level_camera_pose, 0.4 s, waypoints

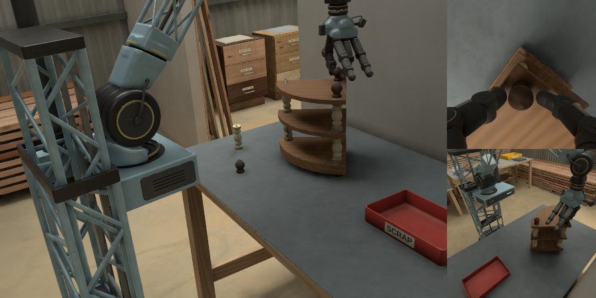R 331 391 1476, 0 100 0, 34 0 -94, 37, tips 0 -31 176, 30 122 160, 0 29 178, -30 121 160. Base. Camera 684, -4 39 92, 99 10 0
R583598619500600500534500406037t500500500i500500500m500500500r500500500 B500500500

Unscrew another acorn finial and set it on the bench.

R583598619500600500534500406014t500505500i500503498m500492499r500504497
